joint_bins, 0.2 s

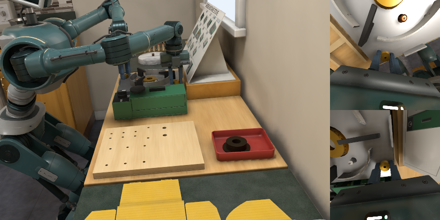R joints 98 18 -95 69 -82 90 -39, 551 -87 78, -1 -1 -100, 100 0 -1, 25. L joints 110 30 -102 120 -76 80 40, 346 72 78, 0 1 -100, -74 -67 0, 24. Torso joints 251. Base. Camera 407 -1280 506, 7 91 -41, 99 -11 -8

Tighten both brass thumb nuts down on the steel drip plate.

130 128 124 128 131 126 218 0 121 128 134 128 124 134 39 0 129 128 128 128
